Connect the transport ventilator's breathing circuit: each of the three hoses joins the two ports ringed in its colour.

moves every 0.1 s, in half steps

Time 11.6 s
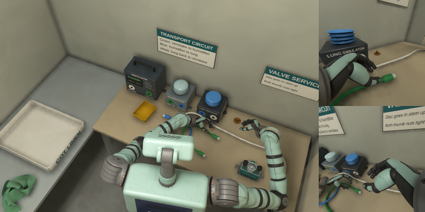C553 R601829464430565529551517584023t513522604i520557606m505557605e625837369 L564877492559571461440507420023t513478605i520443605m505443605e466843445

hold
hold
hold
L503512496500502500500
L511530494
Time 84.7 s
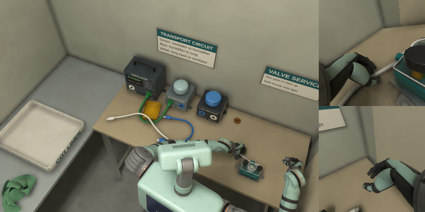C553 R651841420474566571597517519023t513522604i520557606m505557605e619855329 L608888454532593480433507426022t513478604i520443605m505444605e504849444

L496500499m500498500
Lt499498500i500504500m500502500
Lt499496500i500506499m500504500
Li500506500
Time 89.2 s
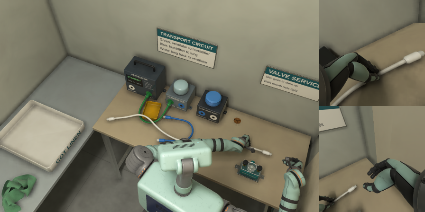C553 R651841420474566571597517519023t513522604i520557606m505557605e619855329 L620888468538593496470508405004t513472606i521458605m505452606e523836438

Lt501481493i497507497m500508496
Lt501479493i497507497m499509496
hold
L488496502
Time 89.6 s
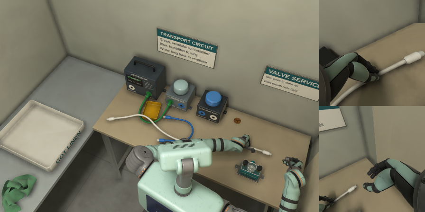C553 R651841420474566571597517519023t513522604i520557606m505557605e619855329 L620888468538593496470508405004t513472606i520459605m505452606e523836438

L472494510e472508528
L456492514498502500500e452514544
L442492512498504500500e437524544
L434494509500504500500e430526537
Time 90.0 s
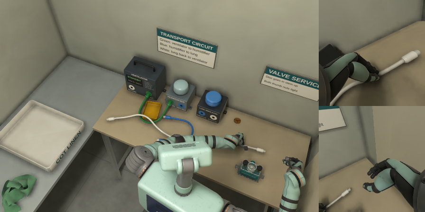C553 R651841420474566571597517519023t513522604i520557606m505557605e619855329 L610887471538592495469507405003t513472606i519461605m505452606e513840446

L432496507500506500500
L434498507500506500500
L434498507500506500500e435526515
L434498507e436522513
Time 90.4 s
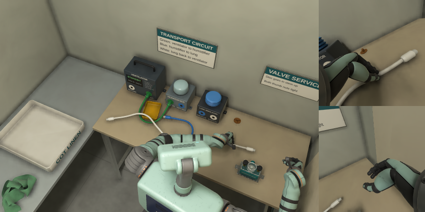C553 R651841420474565571597517519023t513522604i520557606m505557605e619855329 L596887473538592493465508407003t513472606i519461605m505452606e497846452

L436500511500504500500
L442502512500504500500
L452504514498504500500
L468504512t501481494i499503499m500507497
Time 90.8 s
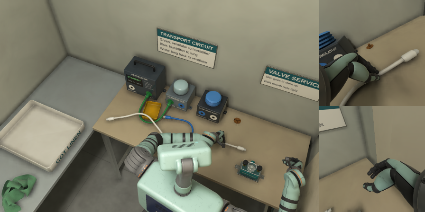C553 R651841420474566571597517519023t513522604i520557606m505557605e619855329 L584887476538592492462507408003t513472606i519460605m505452606e485848455

L485500506t500492497i501495501m501500499
Lt500504498i501485501m501492499
Lt499508498i501483501m500489499
Lt499510499i501480500m500490499
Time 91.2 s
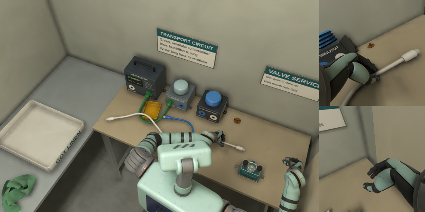C553 R651841420474566571597517519023t513522604i520557606m505557605e619855329 L583888476537592492462507408012t513473604i520452606m506446605e483848455

Lt500507500i500487499m500495500
Lt500503500i499495499
Li499500500
Li500502500
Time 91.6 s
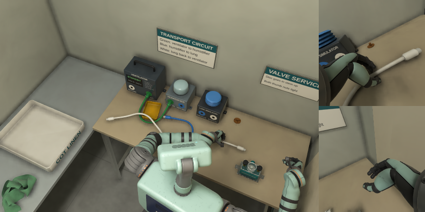C553 R651841420474566571597517519023t513522604i520557606m505557605e619855329 L583888476537592492462507408027t513480604i520440605m506441605e483848455

hold
hold
hold
L498488500
L498472498
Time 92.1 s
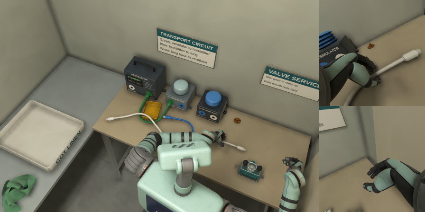C553 R651841420474566571597517519023t513522604i520557606m505557605e619855329 L583886476537592492462507408026t513480604i520441605m506441605e483848455

L503460496500504498500
L511458495499510496500
L519464495495518493500
L525474493493524489500
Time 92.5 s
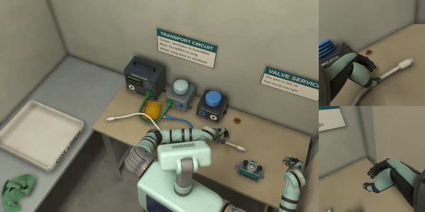C553 R651841420474566571597517519023t513522604i520557606m505557605e619855329 L586879475539591487455507411026t513480604i520441605m506441605e484845458

L527484492492528487500e503474519
L527492492492528487500e507474519
L529494492492526487500e512478514
L529494492493524489500e519482509
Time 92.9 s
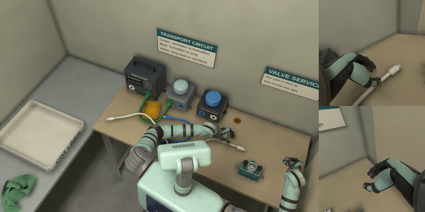C553 R651841420474566571597517519023t513522604i520557606m505557605e619855329 L594877473544585472437507423026t513480604i520441605m506441605e485840462

L521494493495516491500
L508496497
hold
hold
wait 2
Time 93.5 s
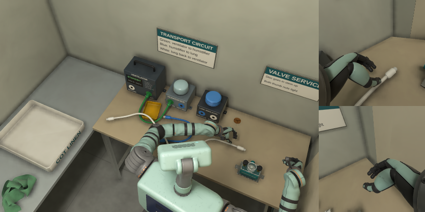C553 R651841420474566571597517519023t513522604i520557606m505557605e619855329 L597877472545584468433507426026t513480604i520441605m506441605e487838462

L507512493500506500500t500499500
L518528488500512500500t500494499i500502499m500502499
L522534489500514500500t500499500i499500500m500501500
L520534489500514500500t500495499i500502500m500503499
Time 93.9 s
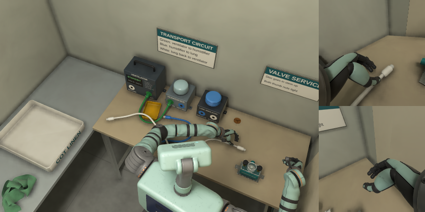C553 R651841420474566571597517519023t513522604i520557606m505557605e619855329 L600883470542584465428507431022t513477604i520443605m506442605e492838461

L516530488t501491498i499504500m500504499
L509524491t500501500i500499500m500499500
L501512494t500497500i500501500m500501500
Lt499507502i501498501m500498502
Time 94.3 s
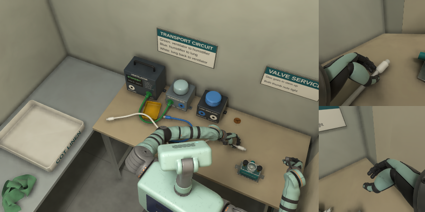C553 R651841420474566571597517519023t513522604i520557606m505557605e619855329 L603888469541584463426507434018t513474603i520443605m506444604e496839459

Lm500499501
L498498500t500501501i500501500m500501501
Lt500495500i500506500m500504500
hold
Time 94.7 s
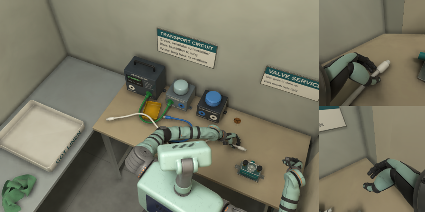C553 R651841420474566571597517519023t513522604i520557606m505557605e619855329 L603888469541584463426507434021t512477605i520443605m506444605e496839458

Lt500494500i500505500m500505500
Lt500495500i500506500m500505500
Lt500495500i500506500
Lt500495499i500507499m499505500
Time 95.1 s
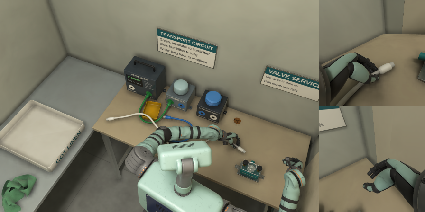C553 R651841420474566571597517519023t513522604i520557606m505557605e619855329 L603888469541584463426507434010t513472605i521450606m506449605e496839458

Lt500493499i499508499m499505500
Lt500497499i499508499
Li499504499m500506499
Li499501499m500507499
